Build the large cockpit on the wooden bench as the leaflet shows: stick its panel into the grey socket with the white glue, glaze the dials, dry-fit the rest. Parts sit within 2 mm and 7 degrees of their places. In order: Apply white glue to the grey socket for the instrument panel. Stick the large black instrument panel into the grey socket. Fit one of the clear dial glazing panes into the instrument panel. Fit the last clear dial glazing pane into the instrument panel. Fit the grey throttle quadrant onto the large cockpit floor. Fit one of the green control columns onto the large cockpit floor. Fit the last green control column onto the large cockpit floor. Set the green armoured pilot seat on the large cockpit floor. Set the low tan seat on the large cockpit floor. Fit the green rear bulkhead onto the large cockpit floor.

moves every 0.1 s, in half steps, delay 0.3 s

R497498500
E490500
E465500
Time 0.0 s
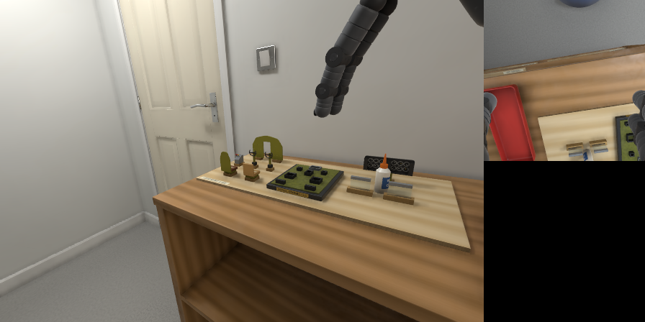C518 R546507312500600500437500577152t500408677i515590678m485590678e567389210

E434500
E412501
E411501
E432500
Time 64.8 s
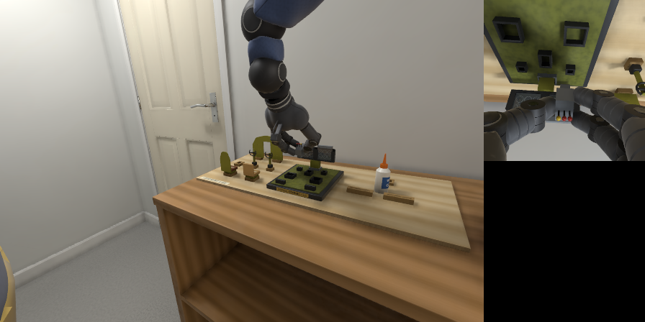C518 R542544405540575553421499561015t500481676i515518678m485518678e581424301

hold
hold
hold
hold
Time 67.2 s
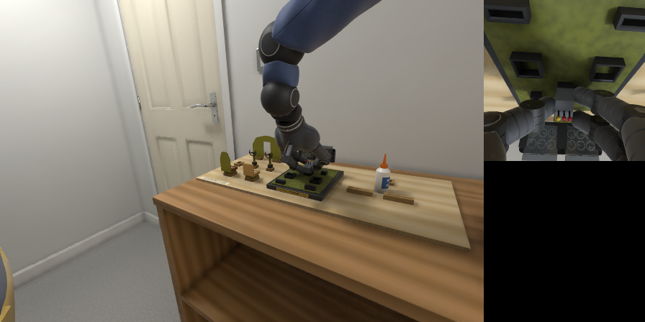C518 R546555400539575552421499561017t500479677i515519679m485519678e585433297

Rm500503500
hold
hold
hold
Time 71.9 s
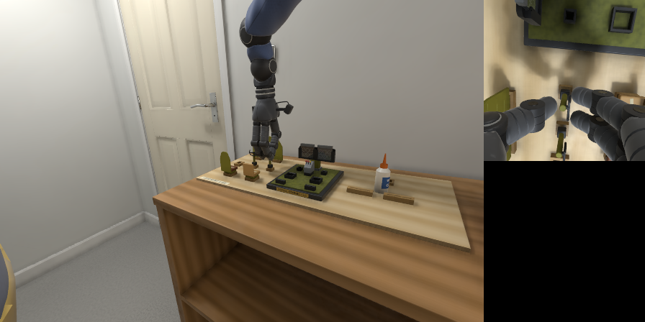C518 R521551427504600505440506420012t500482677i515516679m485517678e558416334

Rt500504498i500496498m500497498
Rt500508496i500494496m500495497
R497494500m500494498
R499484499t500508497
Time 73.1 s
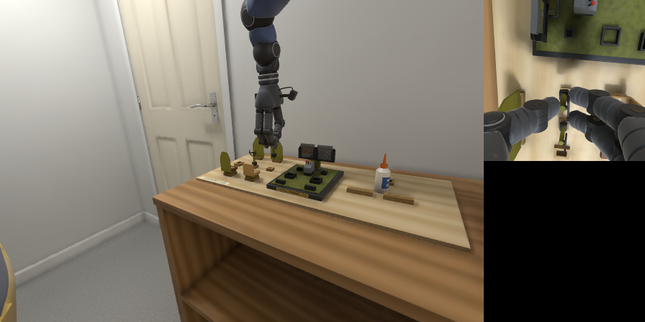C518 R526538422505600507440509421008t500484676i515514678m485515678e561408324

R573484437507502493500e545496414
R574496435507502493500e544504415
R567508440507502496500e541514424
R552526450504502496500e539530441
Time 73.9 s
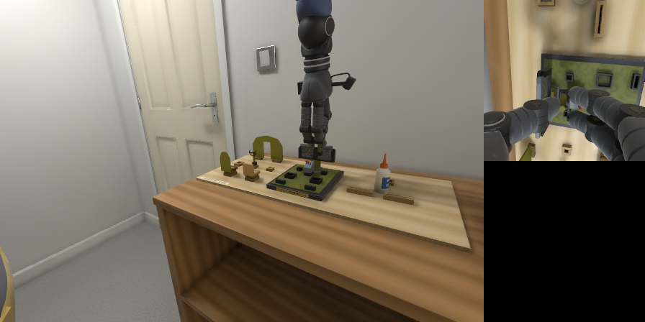C518 R553537398512598516439521423008t500484676i515514678m485515678e577406294

hold
hold
R499496499
hold
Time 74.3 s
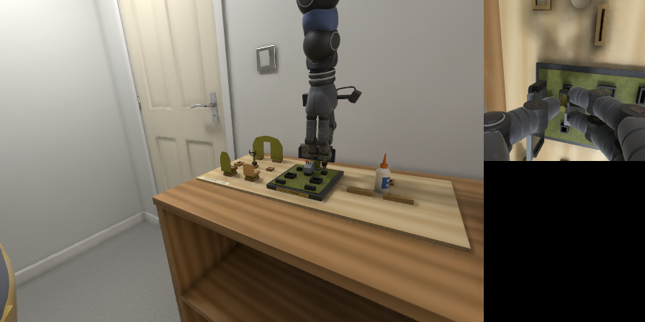C518 R555543397513598517439522424008t500484676i515514678m485515678e582414291

hold
R497500500499506501500
R499502501497510503500
R499504501497506503500
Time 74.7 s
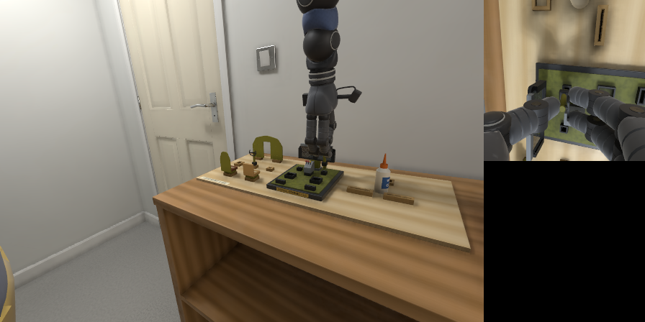C518 R555543397513598517439522424008t500484676i515514678m485515678e582414291

R499504501499502501500
R499504501499500501500
R499506501497500503500
R499506501
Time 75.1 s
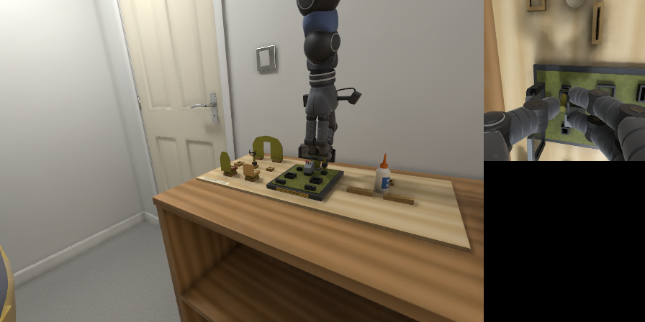C518 R555544397512598515435519426008t500484676i515514678m485515678e582416293

R499506501
R497504500504500496500
R497504500510500490500
R499504499516500485500
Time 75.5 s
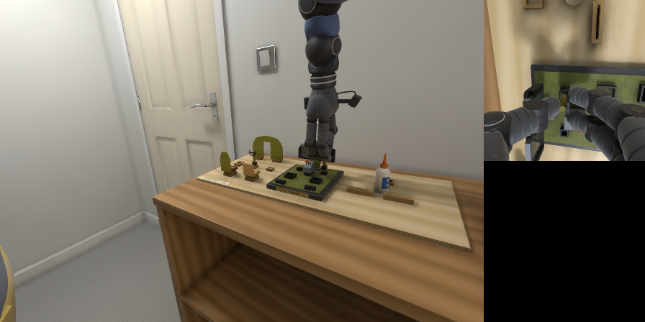C518 R556546398510598514435517426008t500484676i515514678m485515678e582417294

R497502497519502482500e515524481
R496502499518502484500e516532482
R497502500514500488500e515534487
R499500501510500493500
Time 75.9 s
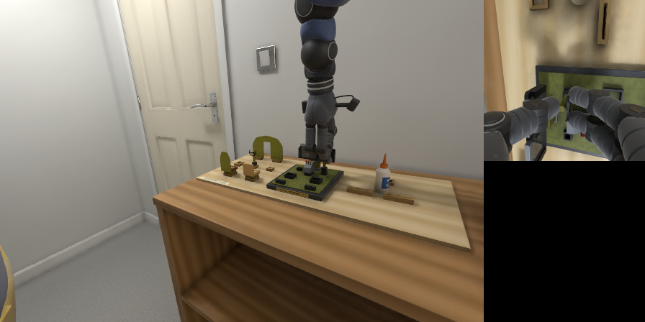C518 R556547398518596522437528428008t500484677i515514678m485515678e582418292

hold
R497498500
hold
Rt500506498i500495499m500496499
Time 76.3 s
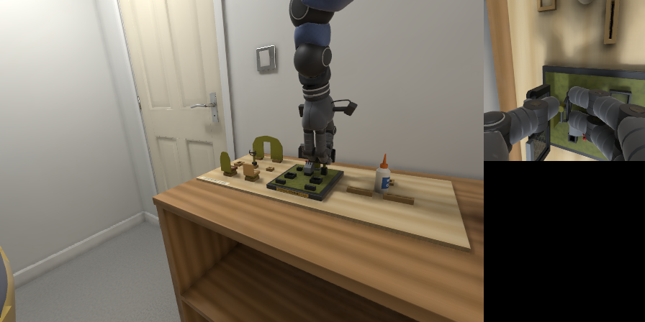C518 R556547398525592530439539431008t500483677i515514678m485515678e585423289

Rt500502499i500498499m500498499
Rt500499500i500501500m500501500
Rt500498500i500502500m500502500
Rt500497500i500504500m500504500
hold
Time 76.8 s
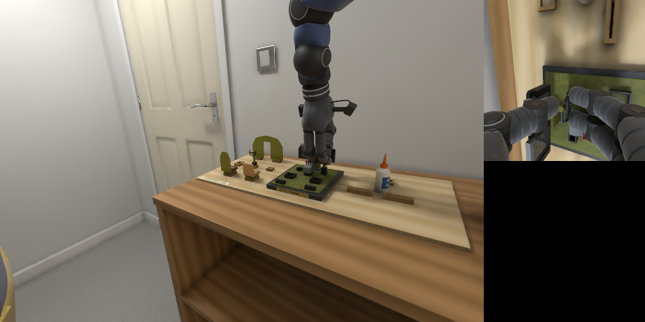C518 R556547398525592530439539431010t500482677i515514678m485515678e585422289

Ri500503500m500502500
hold
Rt500500499
hold
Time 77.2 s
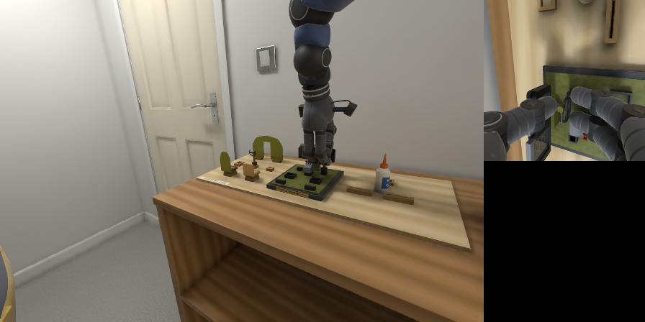C518 R556548398525592530439539431016t500479677i515517678m485518678e585423289

hold
hold
R493482493
R488464489
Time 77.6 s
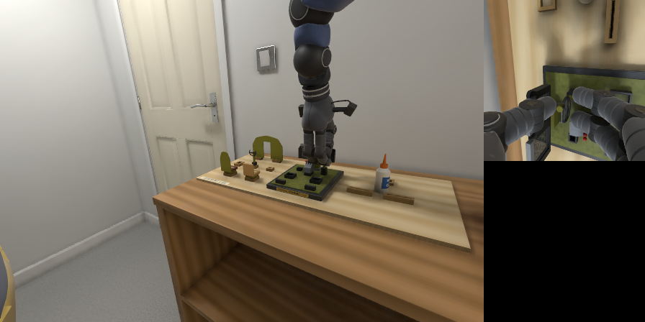C518 R556548398525592530439539431017t500479676i515519678m485519678e585423289

R480452489497498500500
R469450498496498502500
R447458524493498504500
R428470550489498506500e463474578
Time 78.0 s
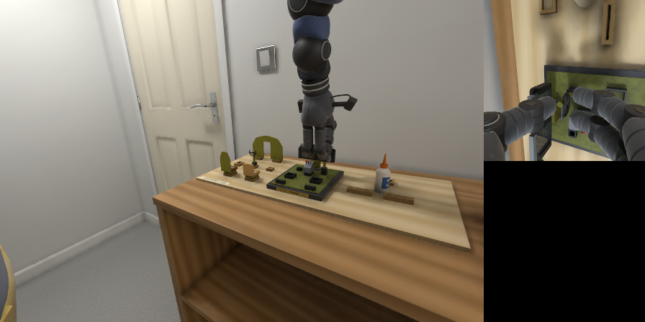C518 R555543396525592530439539431017t500479676i515519678m485519678e585421288

R416484572486498509500e450480604
R412494579483496512500e447492609
R413500578482496513500e446504608
R416498578482496513500
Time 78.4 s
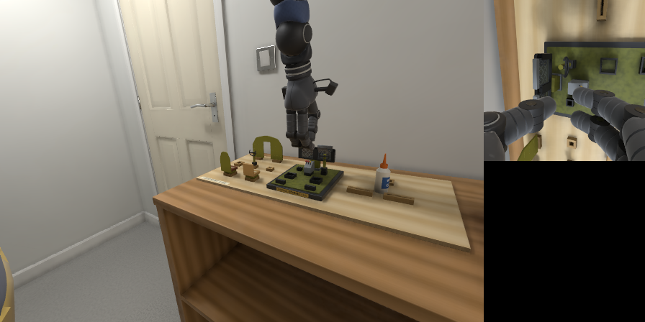C518 R543536403521594525439533428017t500479676i515519678m485519678e580415296

R415500576483496512500
R416500578485494513500
R420508573488496510500e438520590
R431516562490498507500e442518577
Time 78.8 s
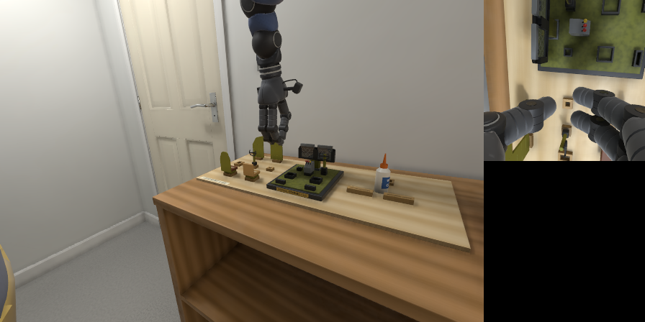C518 R523536422510599511438515423017t500479676i515519678m485519678e564414325

R449528543496498504500e461528556
R470534524
R486522509
hold
